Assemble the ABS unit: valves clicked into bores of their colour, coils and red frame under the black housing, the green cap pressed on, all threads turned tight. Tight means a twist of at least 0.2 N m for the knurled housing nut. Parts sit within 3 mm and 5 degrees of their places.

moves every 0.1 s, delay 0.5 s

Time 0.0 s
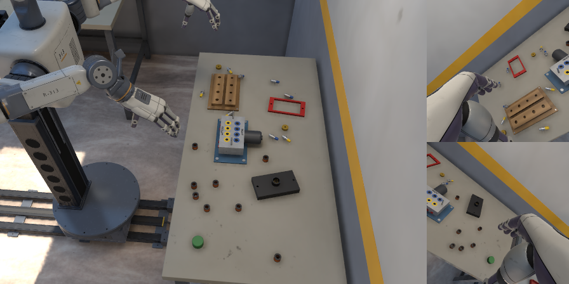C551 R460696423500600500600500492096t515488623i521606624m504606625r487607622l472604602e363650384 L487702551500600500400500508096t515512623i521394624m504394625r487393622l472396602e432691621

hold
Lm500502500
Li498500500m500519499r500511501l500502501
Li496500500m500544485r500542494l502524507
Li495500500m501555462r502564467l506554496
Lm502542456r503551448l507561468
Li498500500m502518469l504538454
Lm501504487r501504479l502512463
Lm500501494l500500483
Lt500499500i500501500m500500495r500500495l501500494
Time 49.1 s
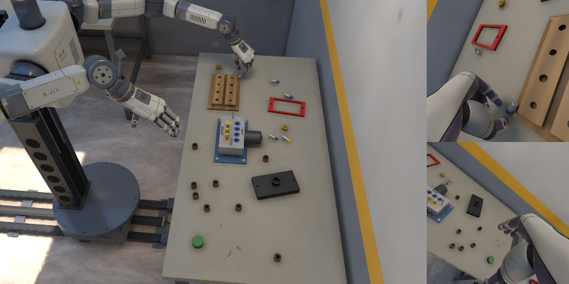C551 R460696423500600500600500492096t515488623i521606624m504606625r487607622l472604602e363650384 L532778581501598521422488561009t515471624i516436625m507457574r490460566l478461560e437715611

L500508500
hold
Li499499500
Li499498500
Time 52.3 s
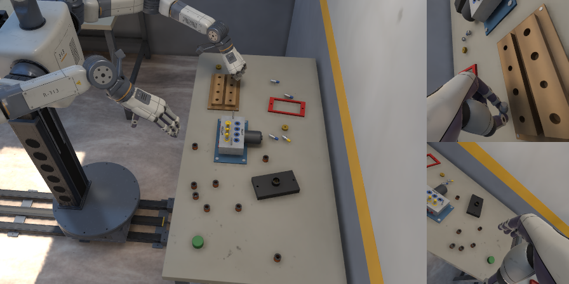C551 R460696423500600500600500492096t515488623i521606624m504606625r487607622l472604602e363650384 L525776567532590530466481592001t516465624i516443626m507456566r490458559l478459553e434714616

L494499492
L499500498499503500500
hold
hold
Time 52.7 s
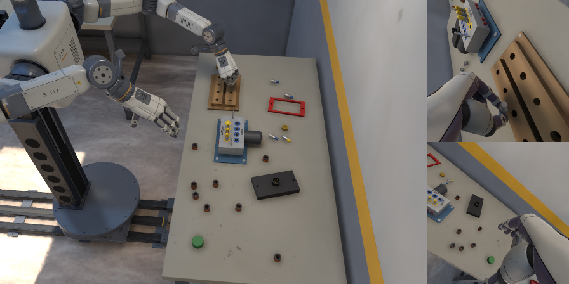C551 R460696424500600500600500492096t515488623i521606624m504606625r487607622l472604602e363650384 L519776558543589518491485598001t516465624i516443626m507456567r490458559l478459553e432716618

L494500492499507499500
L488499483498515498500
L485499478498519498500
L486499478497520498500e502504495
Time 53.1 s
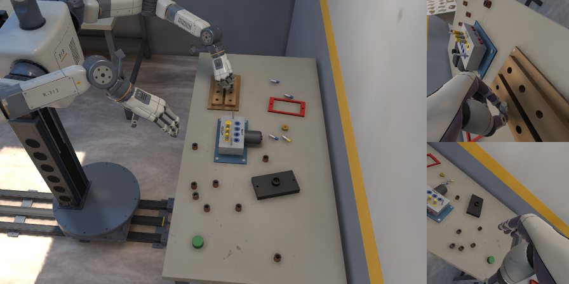C551 R460696423500600500600500492096t515488623i521606624m504606625r487607622l472604602e363650384 L516776553547588510505486599001t516465624i516443626m507456567r490458559l478459553e432718618

L486500479497520498500
L486500479497520498500t500494498i501505498
L486500479497519499500
L486500479496519499500
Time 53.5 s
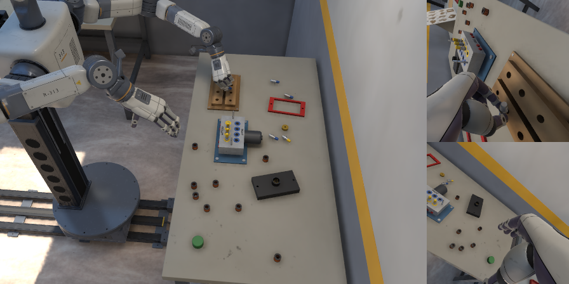C551 R460696423500600500600500492096t515488623i521606624m504606625r487607622l472604602e363650384 L514776550549587504514488598001t516465624i516443626m507456567r490458559l478459553e432719618

L487500479496519499500
L487500480496520499500t501495499
L487499479496520500500
L487500479496520500500
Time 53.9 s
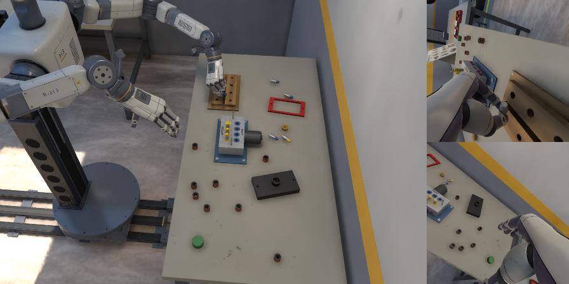C551 R460696423500600500600500492096t515488623i521606624m504606625r487607622l472604602e363650384 L508775540550586487540490591001t516465624i516443626m507456567r490458559l478459553e432721616

L487500478496519500500e510502481
L487500478497520500500l500500501
L488499479497519499500
L488500479496519499500
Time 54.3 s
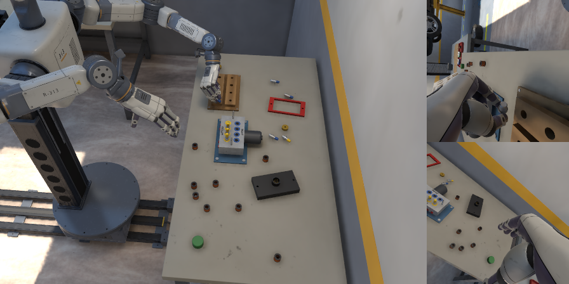C551 R460696424500600500600500492096t515488623i521606624m504606625r487607622l472604602e363650384 L503775531546584469563494577000t515464624i516443626m507456567r490458559l478459553e434724611

L490503482496519500500
L492508485497520501500
L497516491497520501500
L500521495497519501500
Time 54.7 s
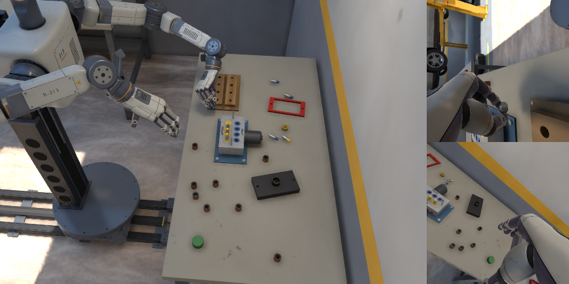C551 R460696423500600500600500492096t515488623i521606624m504606625r487607622l472604602e363650384 L497775522535581454582497558001t515465624i516443626m507456567r490458559l478459553e438726603

L501521499498515501500
L500516500499510501500t501493498i500506498
L500512501t501495498i500505498l501500499
L500509500
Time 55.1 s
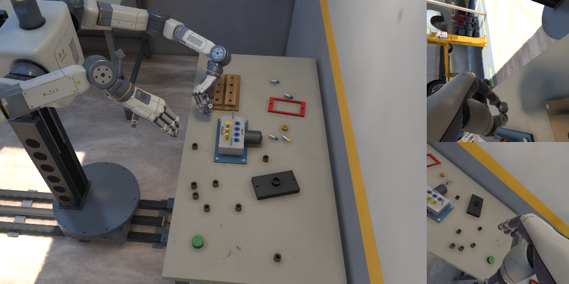C551 R460696424500600500600500492096t515488623i521606624m504606625r487607622l472604602e363650384 L492776514521578442594499534001t515465624i516443626m507456567r490458559l478459554e442727593

L500505500t501495499l501500500
L500502499500500499500
L500501500
hold
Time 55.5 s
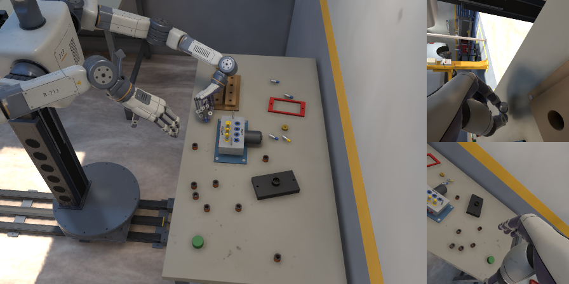C551 R460696423500600500600500492096t515488623i521606624m504606625r487607622l472604602e363650384 L492784513507576436599502513000t515465624i516443625m507456567r490458559l478459554e444729580

Lt502493498i501506498m500500499
Lt501496499i501503499
L500500500t500501500i500501500m500500501
L500496500t500503500i500498500m500500501
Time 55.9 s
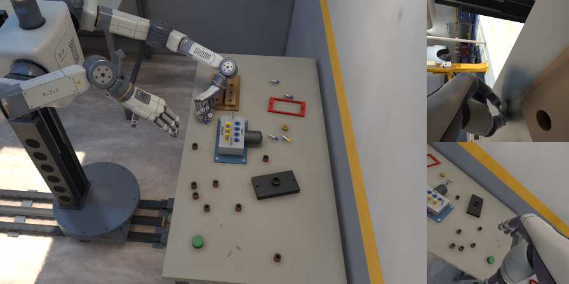C551 R460696424500600500600500492096t515488623i521606624m504606625r487607622l472604602e363650384 L492786513507576436599501512000t515465624i516443625m507455567r490458559l479459554e444729578

L500490500t500504500i499496500
L500481500t500507500i499492500m500500502r500500502l500501501e503491509
L500474500501499501500t500505500i499493500m500501503r500500503l500501502e504487510
L500476499505496502500m500502504r500499503
L499486497510493504500m500501504r500500503l500500502
L499495497514490505500l500500502
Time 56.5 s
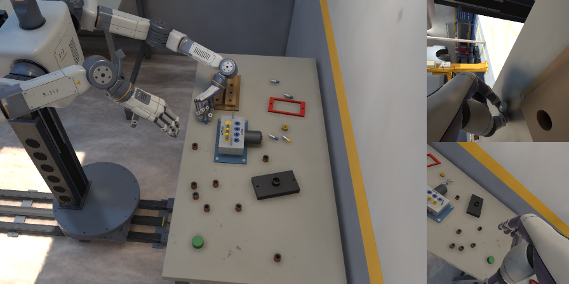C551 R460696423500600500600500492096t515488623i521606624m504606625r487607622l472604602e363650384 L492786513507576436599501512003t515466625i516442625m507455567r490458559l479459554e444729579

L499498497516489506500m499500502
L500499497516489506500m499500502r500500502l500500502
L500500496516489506500
L499500496515489505500r500501501
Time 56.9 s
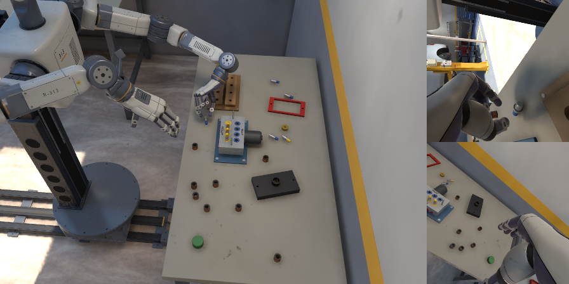C551 R460696424500600500600500492096t515488623i521606624m504606625r487607622l472604602e363650384 L492777513507578438599502514011t515472625i515435625m507456570r490458562l479460555e445725582

L499499496515489505500r500501501
L500500497515489505500l500501501
L500500496516489506500
L500500497516489506500l501501501
